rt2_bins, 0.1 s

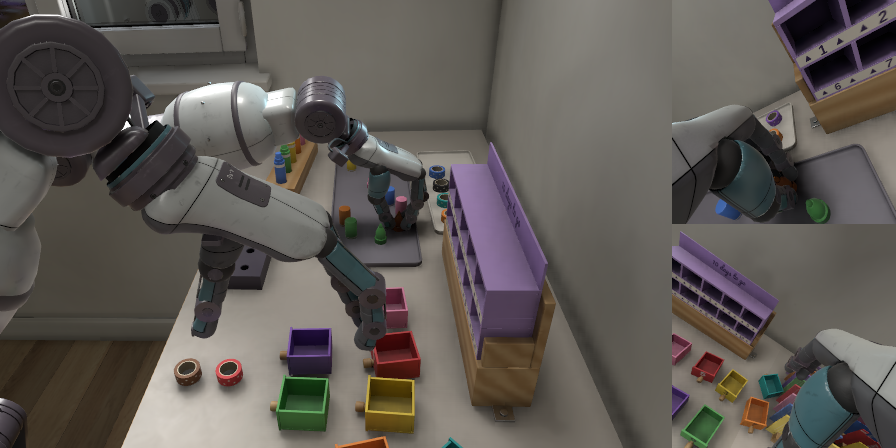R 683 -154 228, 0 0 -100, 100 0 0, 119, tips 21 -14 152, 30 130 154, 6 130 155. L 823 316 30, 4 2 -100, -97 -25 -5, 8, tips 22 -44 153, 34 -69 155, 9 -74 155. Base. Camera 752 -498 554, -4 83 -55, 100 2 -4

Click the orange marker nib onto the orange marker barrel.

0 128 128 128 128 128 128 0 128 128 128 128 128 128 128 128 128 123 135 137 128 128 128 255 128 127 128 128 129 128 128 128 128 128 128 128
